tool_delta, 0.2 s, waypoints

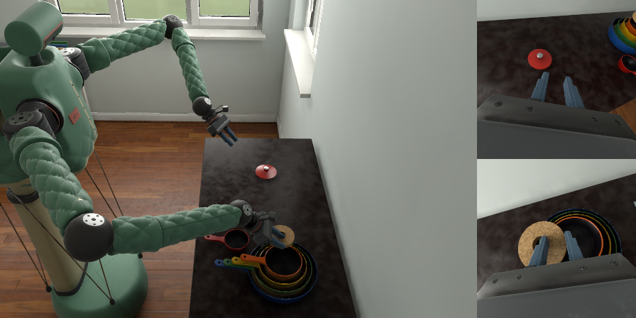R 176 1118 873, 73 68 -1, -2 0 -100, 32. L -3 1088 1410, 67 65 -36, -48 0 -88, 30. Camera 1267, 1 65 76, 100 -2 0

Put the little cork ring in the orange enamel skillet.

R504547509501500500492 L500499500499500499499
